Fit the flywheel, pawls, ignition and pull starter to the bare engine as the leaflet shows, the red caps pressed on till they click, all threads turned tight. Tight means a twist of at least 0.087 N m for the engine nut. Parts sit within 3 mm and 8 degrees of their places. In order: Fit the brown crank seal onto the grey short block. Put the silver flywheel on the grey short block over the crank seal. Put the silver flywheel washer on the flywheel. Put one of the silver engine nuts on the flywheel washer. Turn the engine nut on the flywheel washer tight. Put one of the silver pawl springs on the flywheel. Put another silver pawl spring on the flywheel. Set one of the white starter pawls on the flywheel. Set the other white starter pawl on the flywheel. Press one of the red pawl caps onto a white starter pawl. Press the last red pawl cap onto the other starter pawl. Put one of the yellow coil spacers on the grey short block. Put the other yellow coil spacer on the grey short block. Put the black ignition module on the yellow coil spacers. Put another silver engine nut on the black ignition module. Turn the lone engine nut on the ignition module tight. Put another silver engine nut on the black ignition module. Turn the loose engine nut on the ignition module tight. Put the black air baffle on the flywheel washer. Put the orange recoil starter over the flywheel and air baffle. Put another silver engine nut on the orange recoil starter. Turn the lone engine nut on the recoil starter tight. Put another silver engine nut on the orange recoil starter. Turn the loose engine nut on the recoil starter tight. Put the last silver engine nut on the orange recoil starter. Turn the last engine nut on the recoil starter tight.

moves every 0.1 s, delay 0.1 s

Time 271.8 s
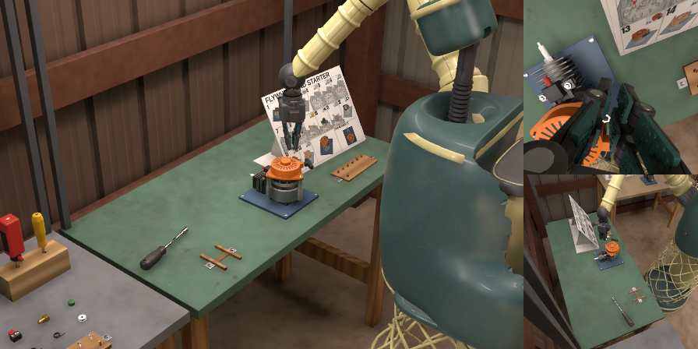C530 R524778780501600500599499515009e604632765

R500511500
hold
hold
hold
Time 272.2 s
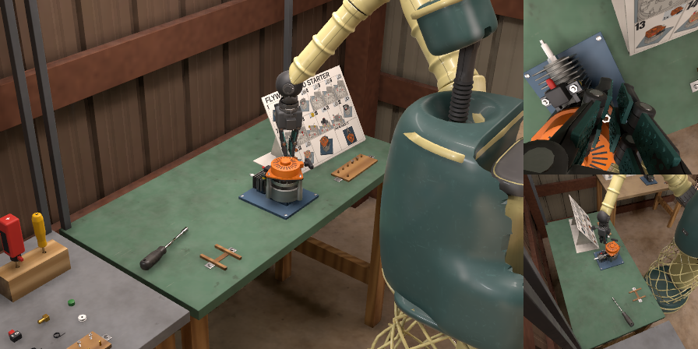C530 R522783779500600500599500515009e600634765

hold
hold
R500501501
hold
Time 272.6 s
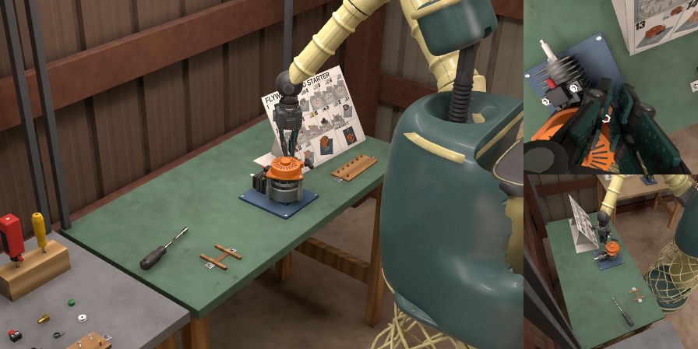C530 R522783779500600500599500515009e600634765

R501500500
hold
hold
hold
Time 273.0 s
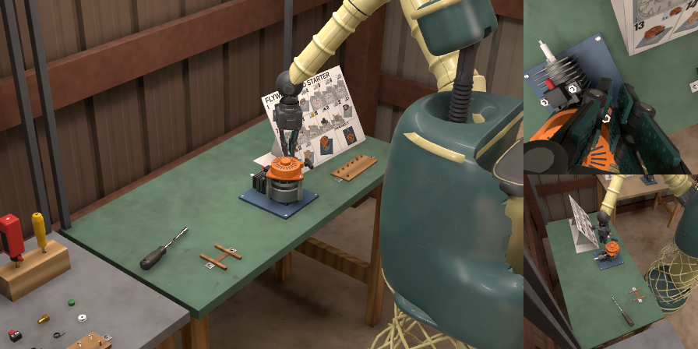C530 R523783780500600500599500515009e600634765

R499500499
R500501497
R501502495
R500503497
R500503499
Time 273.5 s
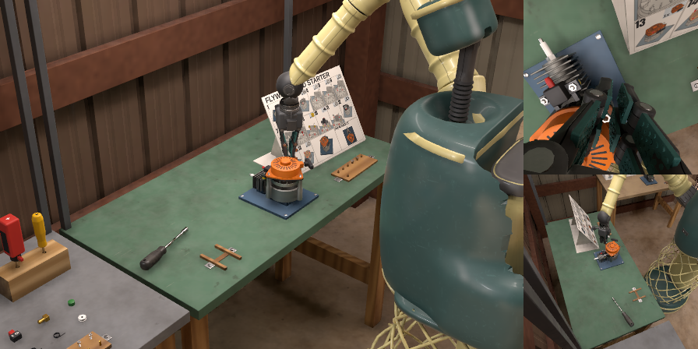C530 R523783779500600500599500515009e600634765

R500504499
R500503499
R500502500
R500503500
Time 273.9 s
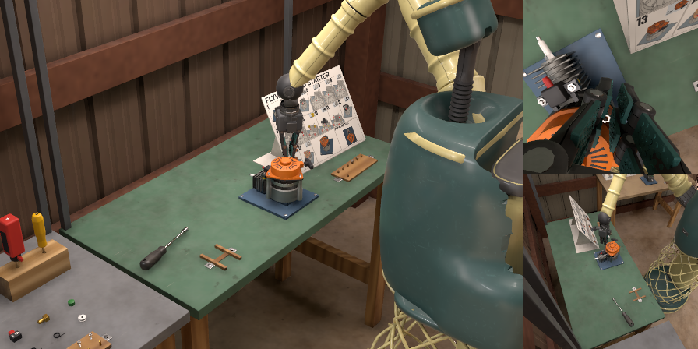C530 R523785778500600500599500515009e598635765

R500504500
R500503500
R500502500
hold
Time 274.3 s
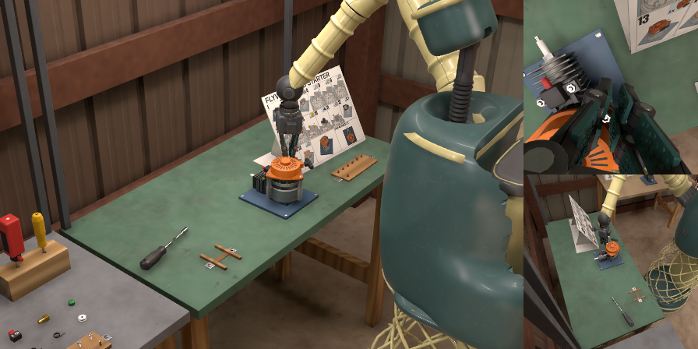C530 R523786778500600499599500515009e598635765

hold
R501501500501508500500
R503501500501516500500e493495492
R503501500500519499500
R503500500500518499500
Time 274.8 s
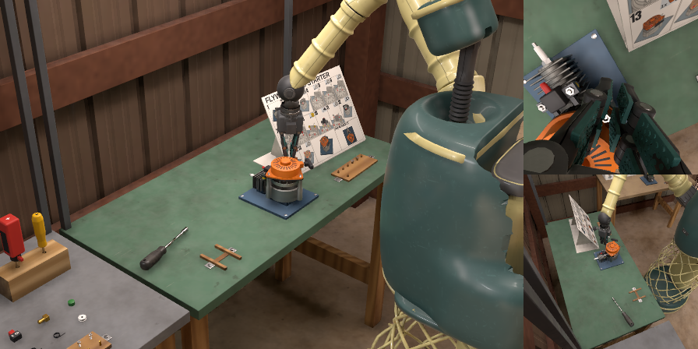C530 R523786778500600500600500503009e597634764

R502499500501512500500
R501497500
R500497500
hold
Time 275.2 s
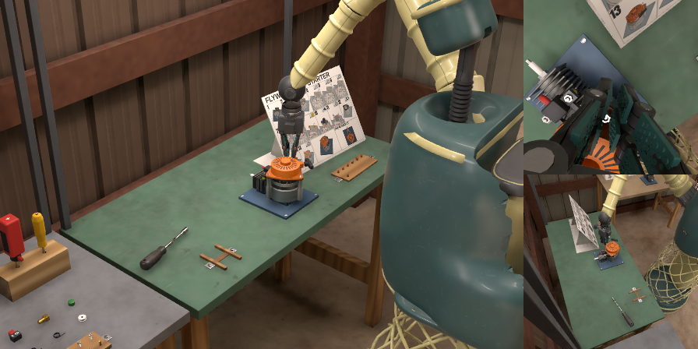C530 R524786778500600500599500485009e595632761

hold
R500499500
hold
hold
hold
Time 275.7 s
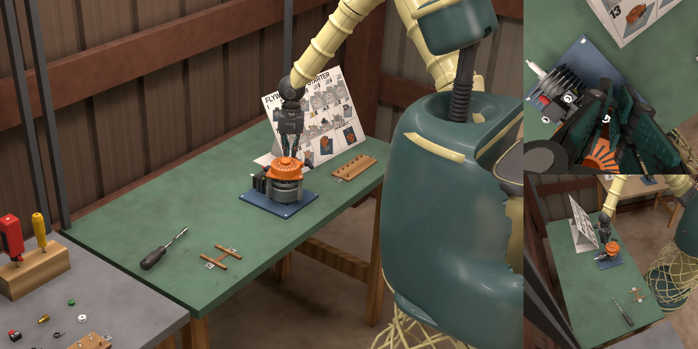C530 R524786778500600500599500485009e594632760

R500500500
hold
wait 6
R500500500500500500510
R500499500500500500505
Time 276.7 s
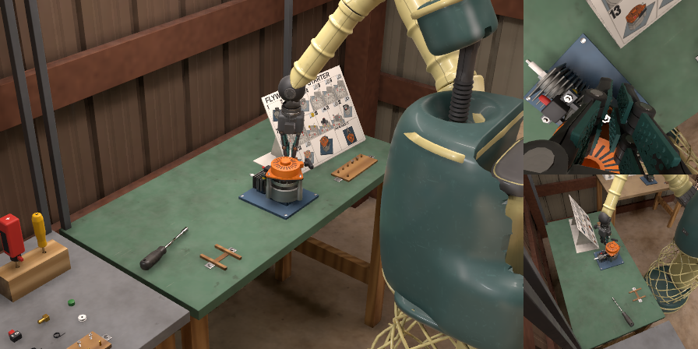C530 R524786778500600500599500485009e595632761

R500497500
hold
R501499499
R510501502500504500500
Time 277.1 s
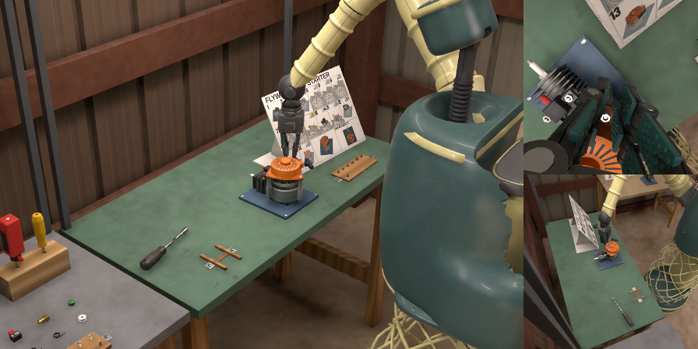C530 R524785778500600500599500485015e595632761

R518502506500509500500
R507502508500507499500
R493502506
R485500498
